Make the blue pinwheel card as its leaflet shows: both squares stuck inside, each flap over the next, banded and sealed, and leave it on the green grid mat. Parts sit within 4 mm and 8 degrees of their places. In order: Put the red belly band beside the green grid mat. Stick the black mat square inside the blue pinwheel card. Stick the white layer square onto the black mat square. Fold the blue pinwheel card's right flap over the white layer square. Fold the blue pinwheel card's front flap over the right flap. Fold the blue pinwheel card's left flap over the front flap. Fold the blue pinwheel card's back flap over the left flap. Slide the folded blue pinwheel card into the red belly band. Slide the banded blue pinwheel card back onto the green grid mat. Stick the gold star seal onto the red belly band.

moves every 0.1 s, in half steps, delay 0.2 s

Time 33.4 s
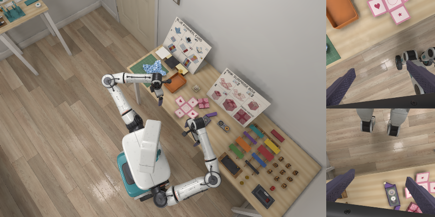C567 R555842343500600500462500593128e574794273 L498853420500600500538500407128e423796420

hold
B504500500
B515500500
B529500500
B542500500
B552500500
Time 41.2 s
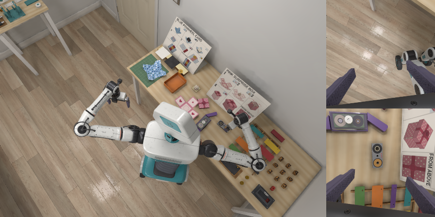C567 R640865370515597516582478553128e655831298 L431853403500600500598500482128e391796341

R561512480512534501500e475506444
R561510480512534501500
R560510478514534503500
R559510480516534503500
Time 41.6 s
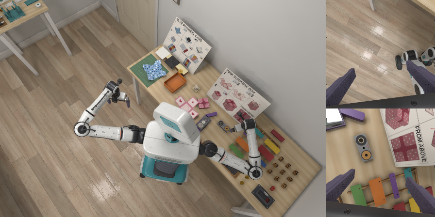C567 R654868366519596520594476526128e650835286 L431853403500600500598500482128e391796341

R561512480514534503500
R559512480514532503500
R559510480516532501500e477524477
R561510480516534501500
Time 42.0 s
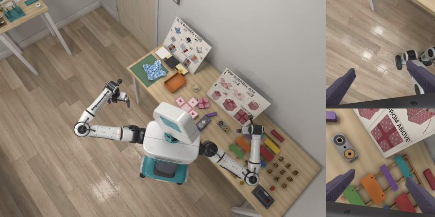C567 R668871361522594525598478498128e645838277 L431853403500600500598500482128e391796341

R561512480516534503500
R559512480516532503500
R559510480516534503500e487516489
R561510480516534503500e490518495
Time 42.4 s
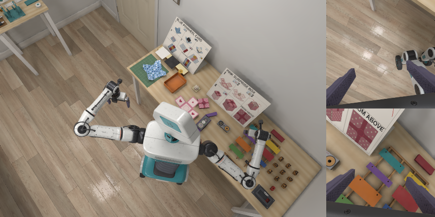C567 R681873357527591531594482470128e640842272 L431853403500600500598500482128e391796341

R565510480516532501500e492514498
R567512482516532501500e494510498
R577516485516534503500e504506506
R589518492514532503500e513504517
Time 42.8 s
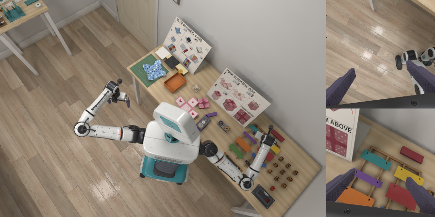C567 R696875352533588534583490446128e638845270 L431853403500600500598500482128e391796341

R596520504512526501500e524496530
R599520516510520501500e534488540
R599520526506512500500e541478551
R594522534502506498500e544468559
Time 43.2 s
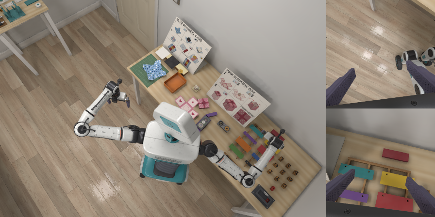C567 R716880352538586535569499428128e641846274 L431853403500600500598500482128e391796341

R590526540e542468567
R584534539
R566554532
R545568521
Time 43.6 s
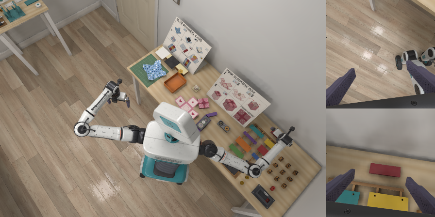C567 R736886359539585535566501425128e650839288 L431853403500600500598500482128e391796341

R523546509
hold
hold
hold
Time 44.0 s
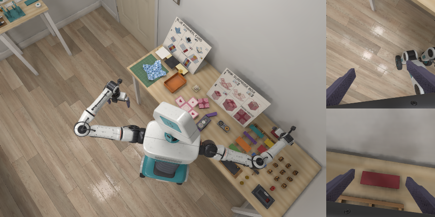C567 R745897363539585535566500425128e655833299 L431853403500600500598500482128e391796341

R502528498
R502554496
R502550496
R500532500e505488510
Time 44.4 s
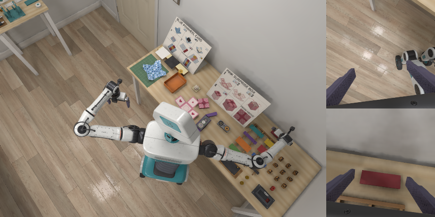C567 R745901363540585535566500425128e655833299 L431853403500600500598500482128e391796341

R500514500
hold
hold
hold
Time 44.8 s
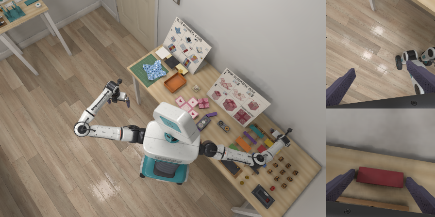C567 R745907362540585535566500425128e656832301 L431853403500600500598500482128e391796341

R500500502500500500480
hold
R500500500
hold
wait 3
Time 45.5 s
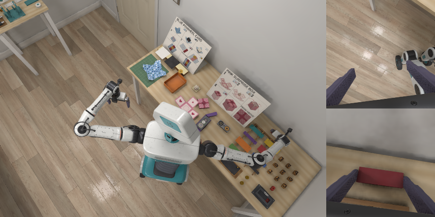C567 R745907362540585535566500425112e656832301 L431853403500600500598500482128e391796341

R500500500500500500495
R498486500500498500500
R494460500500496500500
R478438495500486500500
R459428487500474500500
R443430480500466500500
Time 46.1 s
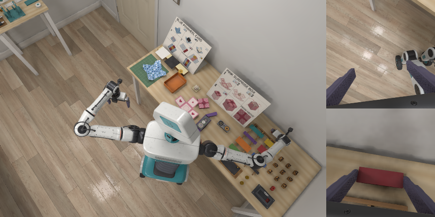C567 R745903362539585536567500426112e655832299 L431853403500600500598500482128e391796341

R431442478500462502500
R419460477500460502500e471526448
R409478478500460502500e465532448
R401488478500462502500
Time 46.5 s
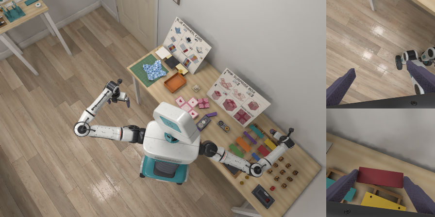C567 R733888358530585544583499444112e651836287 L431853403500600500598500482128e391796341

R397494477500462502500
R397496479500460502500e463518456
R399496486500460504500e466520466
R400496494500460504500e472518474
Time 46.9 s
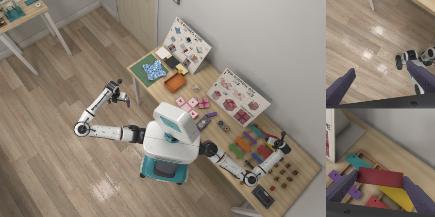C567 R712884353517585550595499470112e642842274 L431853403500600500598500482128e391796341

R402496504500460502500e477510479
R403496514500460502500e483508485
R404498522500460504500e492504494
R406500532500460504500e500504502
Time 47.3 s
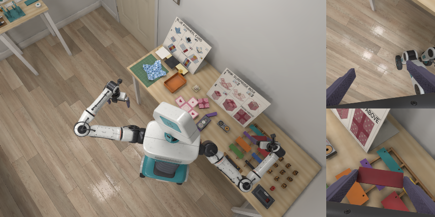C567 R690882351502585553600498499112e635846267 L431853403500600500598500482128e391796341

R407500542500462502500e507502508
R411500550502462502500e515498515
R413500553502462502500e523492521
R414500557500462502500e530490530
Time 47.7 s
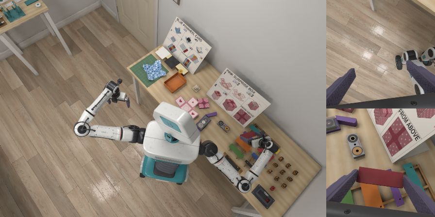C567 R670882357486585550596499528112e634846267 L431853403500600500598500482128e391796341

R414500557500462502500e534490536
R414500555502462502500e535486542
R415500553502462500500e535482544
R416500555500462500500e541474555
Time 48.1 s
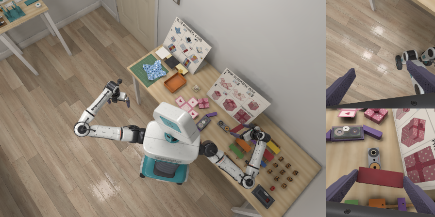C567 R650882370471585544584500555112e641844273 L431853403500600500598500482128e391796341

R416500555500462500500e542468563
R416498555502464502500e540464571
R417498553502464502500e537458578
R419500553502464500500e533454586
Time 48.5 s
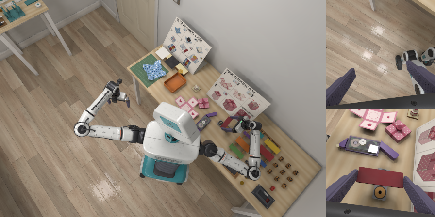C567 R631882382460585533563500577112e650839286 L431853403500600500598500482128e391796341

R419500553500464500500
R421498553502462502500
R421500553502462502500
R421500553502464500500
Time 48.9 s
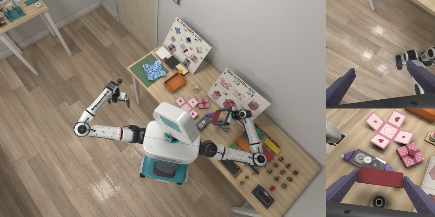C567 R612882393452585520539500592112e657828306 L431853403500600500598500482128e391795341

R421500553502464500500
R421498553502464500500e477464617
R420498555500464500500e465464618
R439500542500472500500
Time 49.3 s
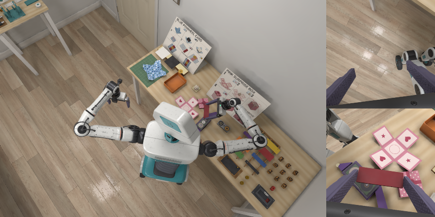C567 R594882405447585505510500599112e657818332 L431853403500600500598500482128e391796341

R471500518
hold
hold
hold
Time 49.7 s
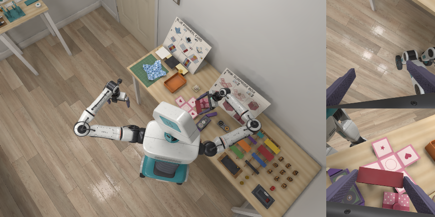C567 R581882413448585494490501599112e650813351 L431853404500600500598500482128e391796341

hold
hold
B500500505
B500500513
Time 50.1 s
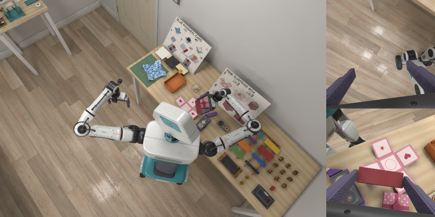C567 R582882413447585495491500600112e651813350 L431853403500600500598500482128e391796341

B500500523
R498500502 B500500532
L498500498 B500500541
B500500549
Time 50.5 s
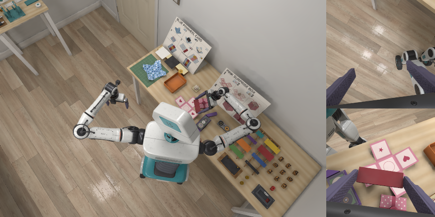C567 R578882415448585493487500599112e649813355 L428853400500600500599500486128e390796336

B500500556
B500500562
B500500568
R498500500 B500500572
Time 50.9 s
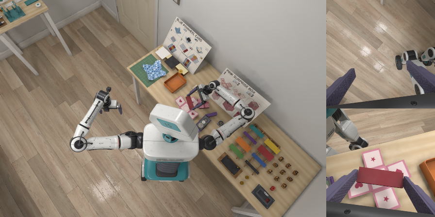C567 R563882423449585485472500596112e642813375 L417853385500600500600500500128e389796316

B500500575
B500500577
R500500500502498502500 L500500498 B500500578
B500500578
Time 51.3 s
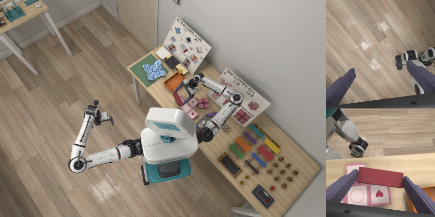C567 R538882430454585474452501587112e626813401 L404853361500600500597500522128e392796287

R500500500500500500500 B500500577
B500500575
B500500571
B500500565
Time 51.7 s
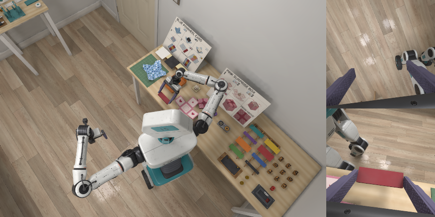C567 R510882431461585463431500573112e603813424 L397853332500600500589500545128e404796257

R502500500 L500500500 B500500559
B500500553
B500500546
L500500502 B500500538
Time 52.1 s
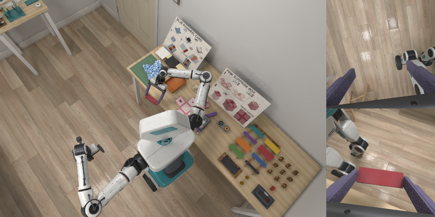C567 R487882427470585456418500557112e579813439 L397853306500600500578500563128e419796235

B500500529
R502500502 B500500520
B500500510
R502500500500502500500 L500500502 B501500503
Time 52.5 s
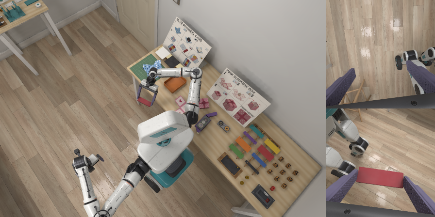C567 R474882422476585453411500546112e564813446 L399853292500600500570500572128e429796223

B506500500
B512500499
B518500499
B524500500
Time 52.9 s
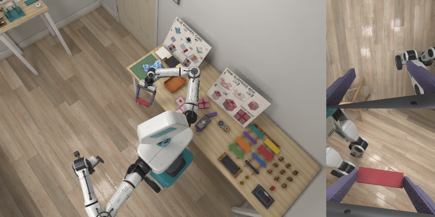C567 R472882422476585453411500546112e562813447 L399853290500600500568500573128e430796223

B531500501
B536500500
B541500500
B546500500
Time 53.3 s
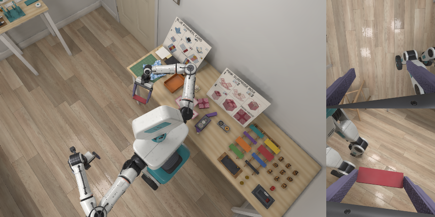C567 R464882429476585453411500546112e554813454 L392853297500600500568500573128e422796230

B551500500
B555500500
B558500500
B561500499
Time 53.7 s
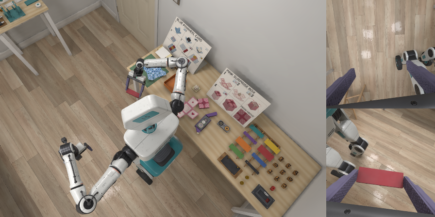C567 R449882443476585453411500546112e539813468 L377853311500600500568500573128e407796244

B564500499
B567500500
B569500500
B570500500
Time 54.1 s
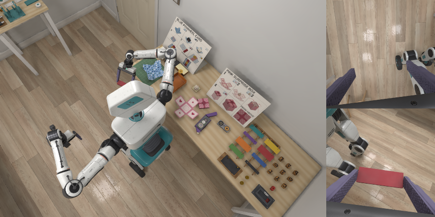C567 R430882462476585453411500546112e520813487 L356853330500600500568500573128e387796263

B571500500
B571500500
B571500499
B570500499
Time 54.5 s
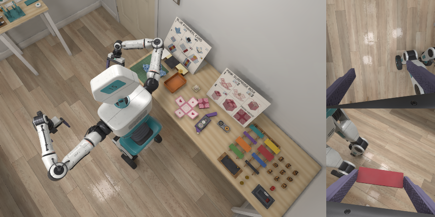C567 R406882484476585453411500546112e497813508 L333853352500600500568500573128e364796284

B568500500
B566500500
B564500500
B561500500
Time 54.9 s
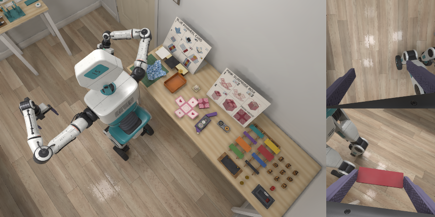C567 R384882506476585453411500546112e474813530 L310853374500600500569500573128e341796306

B557500500
B553500500
B549500500
B545500499
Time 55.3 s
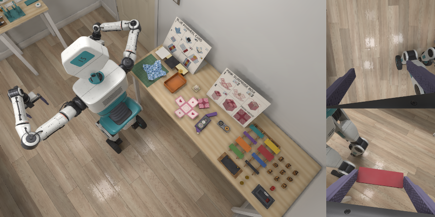C567 R363882525476585453411500546112e454813549 L290853393500600500569500573128e321796325

B540500499
B534500500
B528500500
B522500500
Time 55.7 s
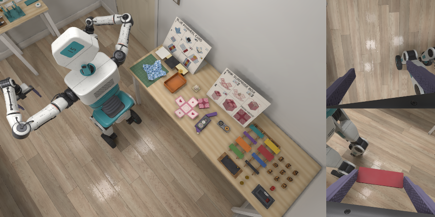C567 R349882539476585453411500546112e439813563 L275853407500600500569500573128e306796339

B516500500
B510500500
B505500500
B501500498
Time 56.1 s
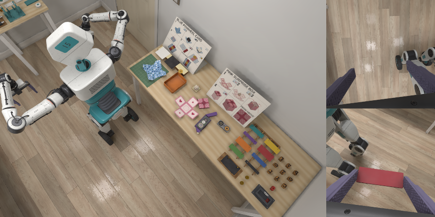C567 R341882546476585453411500546112e431813570 L268853414500600500569500573128e298796346

B500500493
B500500486
B500500480
B500500475
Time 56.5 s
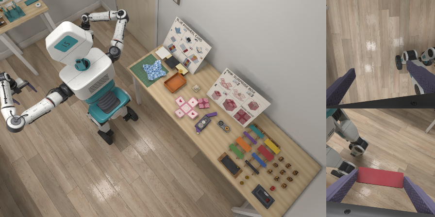C567 R341882547475585453412500547112e432813570 L267853416500600500569500572128e297796348

B501500470
R502500502 B501500464
L500500502 B501500459
B501500455
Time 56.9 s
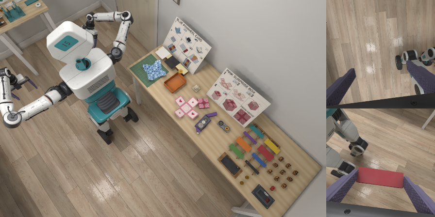C567 R349882550472585455415500553112e441813566 L265853425500600500575500567128e290796355

B500500450
B500500445
L500500502 B501500441
B501500437
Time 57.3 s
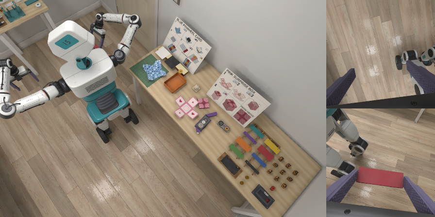C567 R365882555466585460424500565112e458813557 L264853443500600500583500555128e278796370

R500500500 B501500433
B501500430
B501500427
B501500424
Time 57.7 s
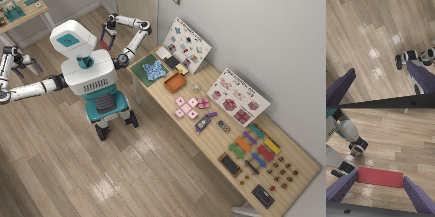C567 R387882557459585467438500578112e479813541 L266853467500600500592500538128e265796393

B501500422
B501499421
B501499419
B500500418
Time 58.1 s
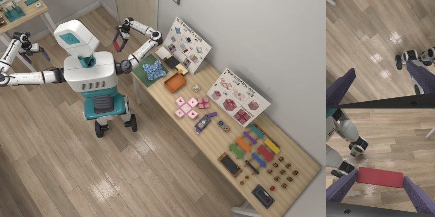C567 R414882554452585478458500591112e500813517 L275853495500600500599500515128e257796423

B500500418
B501500417
B501500417
B501500418
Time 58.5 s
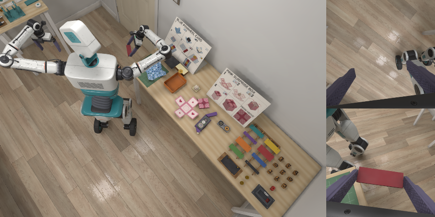C567 R441882543448585491483500598112e515813486 L292853522500600500599500490128e256795457

B501500419
B501500420
B501500422
B501500424
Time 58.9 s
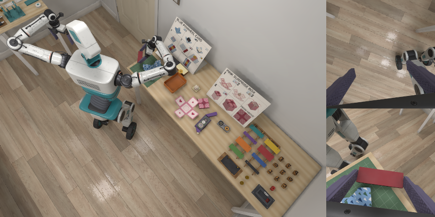C567 R465882527447585504508500600112e521813452 L315853544500600500594500465128e264795490

B501500427
B501500430
B501500433
B500500436
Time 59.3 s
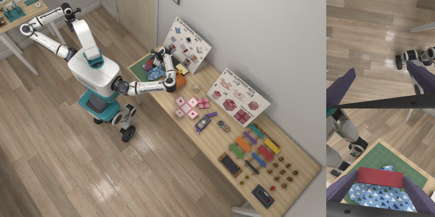C567 R482882506450585517532500595112e520813420 L341853558500600500583500444128e278795518

B500500440
B501500445
B501500449
L500500500 B500500454
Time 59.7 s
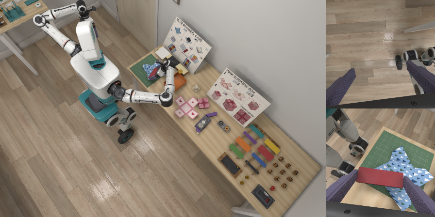C567 R493882486454585527550500587112e512813394 L365853565500600500570500428128e295796538

B500500459
B501500464
R500500502 B501500469
L500500502 B500500474
